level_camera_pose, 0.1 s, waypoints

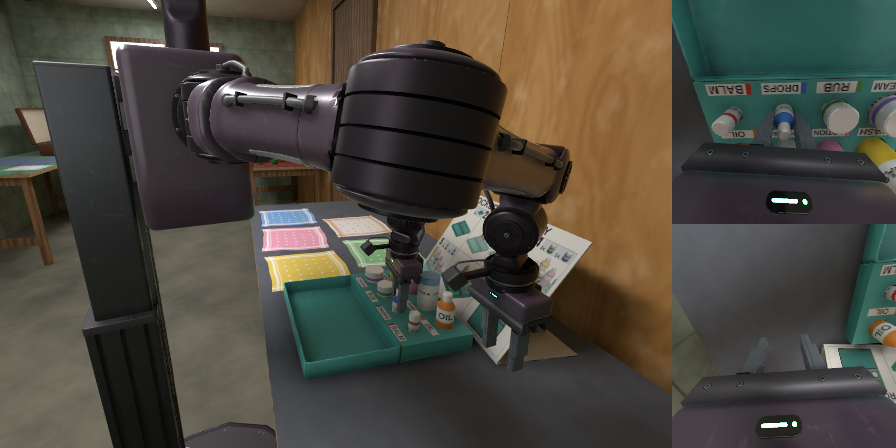R 264 351 437, 10 99 3, -27 0 96, 45. L 157 428 706, 0 100 0, -16 0 99, 27. Base. Camera 493, 0 32 95, 100 -1 0
R566588359510599503473500596045 L539607427500600500484500599027 B500500500

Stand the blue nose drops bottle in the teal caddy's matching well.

L539609427500600500484500599024
